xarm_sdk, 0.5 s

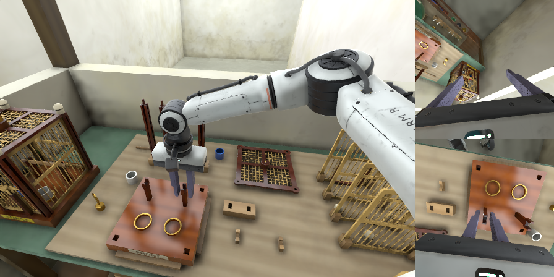R 511 -127 110, 0 0 -100, 58 82 0, 30. L 340 383 430, 47 18 -87, -35 94 0, 128. Base. Head -25 37. Camera 149 -37 586, 72 -34 -60, -42 -91 0
right.set_servo_cartesian([511.3, -127.1, 109.8, 180.0, -0.1, 144.9])
right.set_gripper_position(202)
left.set_servo_cartesian([340.3, 383.2, 430.2, 179.9, 30.1, -159.7])
left.set_gripper_position(850)
base.move(0.0, 0.0, 0.0)
head.move(-24.9, 37.1)

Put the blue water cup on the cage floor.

right.set_servo_cartesian([511.5, -146.2, 160.6, 179.8, 0.5, 145.9])
left.set_servo_cartesian([340.3, 383.2, 429.9, 179.9, 30.1, -159.7])
